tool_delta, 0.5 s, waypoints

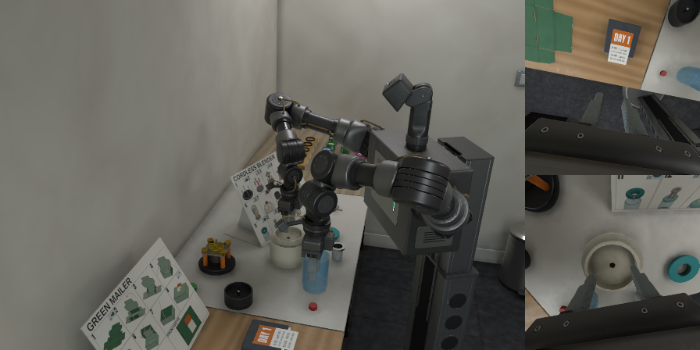R 96 947 1636, 0 100 0, 38 0 92, 62. L 131 770 1094, 0 100 0, 29 0 96, 34. Base. Camera 1092, 0 42 91, 100 0 0

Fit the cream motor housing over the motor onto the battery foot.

R500500539500500500540 L500500500 B500500500
